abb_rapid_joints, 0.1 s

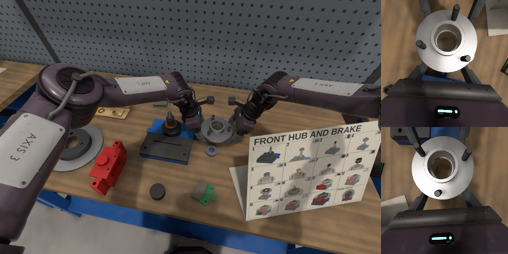R joints 93 33 -122 70 -43 29 -130, 596 -167 57, 2 41 -91, 100 -7 -1, 86. L joints 92 1 -128 53 -35 35 -113, 604 -54 57, -3 -41 -91, -100 6 0, 86. Torso joints 797. Base. Head 0 50. Camera 138 -2 653, 63 0 -77, 0 -100 0
T_ROB_R: MoveAbsJ [92.6,33.1,-121.9,69.8,-43.3,28.9,-130.0], vmax, fine, tool0;
T_ROB_R: g_MoveTo 85.8;
T_ROB_L: MoveAbsJ [91.5,0.8,-127.9,53.4,-34.6,34.5,-113.0], vmax, fine, tool0;
T_ROB_L: g_MoveTo 85.6;
Set_torso [797.2];
Set_base [0.0,0.0,0.0];
Set_head [0.0,50.4];

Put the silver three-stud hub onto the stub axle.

T_ROB_R: MoveAbsJ [92.8,33.0,-120.9,70.6,-42.6,29.2,-129.5], vmax, fine, tool0;
T_ROB_R: g_MoveTo 83.6;
T_ROB_L: MoveAbsJ [91.7,0.7,-126.7,53.9,-33.8,34.4,-112.6], vmax, fine, tool0;
T_ROB_L: g_MoveTo 83.6;
Set_base [-0.1,0.1,0.0];
